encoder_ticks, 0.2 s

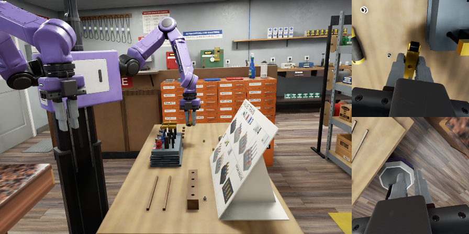R joints 139 21 25 80 -10 -82 39, 579 -245 310, 0 0 -100, 8 -100 0, 18. L joints 164 46 -21 127 -57 -42 -23, 353 407 130, 0 0 -100, -84 -54 0, 23. Torso joints 827. Base. Camera 1235 -448 474, -73 63 -25, 66 75 -5
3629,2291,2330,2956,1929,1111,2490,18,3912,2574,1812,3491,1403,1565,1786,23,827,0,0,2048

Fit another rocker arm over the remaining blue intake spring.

3628,2292,2330,2956,1929,1111,2489,18,3960,2516,1870,3531,1497,1515,1650,0,828,0,0,2048
